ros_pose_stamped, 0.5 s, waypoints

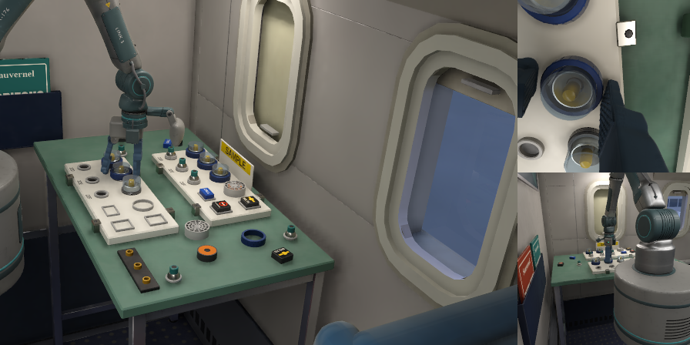R 470 62 39, 0 0 -100, 92 -39 0, 63. Base. Camera -18 -1403 755, 47 78 -41, 88 -47 9
pose: {position: {x: 0.4700, y: 0.0620, z: 0.0394}, orientation: {x: 0.834, y: 0.551, z: -0.003, w: 0.000}}
gripper: {position: 0.0633}
base: {forward: 0.0000, left: 0.0000, turn_left: 0.000}

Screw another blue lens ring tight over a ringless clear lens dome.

pose: {position: {x: 0.4657, y: 0.0938, z: 0.0396}, orientation: {x: 0.414, y: 0.910, z: -0.002, w: -0.001}}
